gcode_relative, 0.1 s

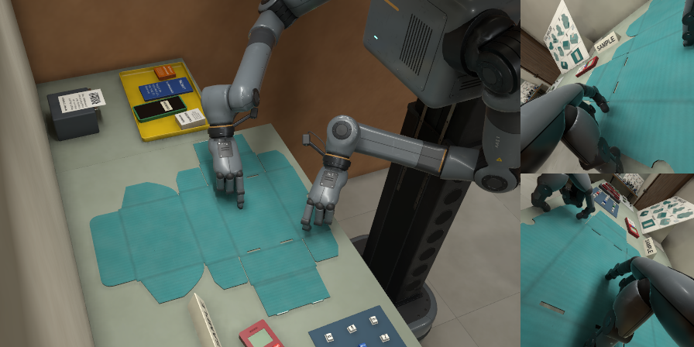R 474 -72 15, 1 1 -100, 21 98 2, 70, tips 17 -13 121, 29 102 124, 6 43 75, -13 40 67. L 324 99 11, 2 14 -99, -74 -67 -11, 37, tips 16 -9 114, 27 -82 114, 6 -44 75, -13 -40 67. Base. Camera 837 774 979, -33 -63 -70, -91 42 5

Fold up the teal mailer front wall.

T1 G91 G1 X0.0 Y0.0 Z0.0 A0.0 B0.0 C0.0 S54.9
T2 G91 G1 X0.1 Y-0.4 Z1.2 A0.0 B0.0 C0.0 S22.4
